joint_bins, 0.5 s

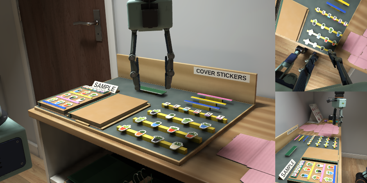R joints 13 13 0 118 0 49 -59, 417 -92 178, -1 0 -100, 71 -70 -1, 58. Torso joints 346. Camera -84 -603 400, 63 71 -33, 73 -68 -6

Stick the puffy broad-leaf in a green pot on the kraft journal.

122 150 146 127 120 106 84 90 128
